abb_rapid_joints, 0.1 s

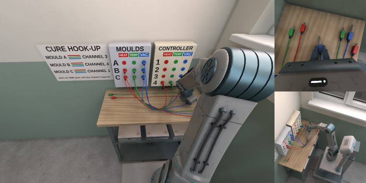R joints 31 14 13 121 -48 36 89, 475 -240 17, 16 -47 -87, -95 -32 0, 13. Torso joints 319. Base. Camera 8 145 539, 76 -4 -65, -6 -100 0
MoveAbsJ [31.0,14.2,12.8,120.7,-48.2,36.3,89.5], vmax, fine, tool0;
g_MoveTo 13.0;
Set_torso [319.1];
Set_base [0.0,0.0,0.0];

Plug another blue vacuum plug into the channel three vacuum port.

g_MoveTo 0.3;
